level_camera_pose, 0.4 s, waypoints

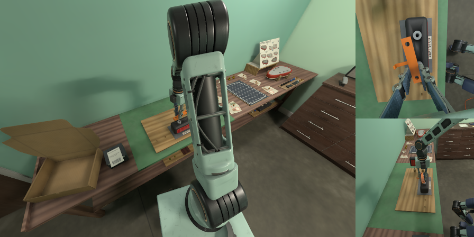R 5 545 535, 0 100 0, 66 0 -75, 23. Base. Camera 698, 0 74 68, 100 0 0
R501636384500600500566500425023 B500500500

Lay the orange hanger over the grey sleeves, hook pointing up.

R503636383500600500561500421010
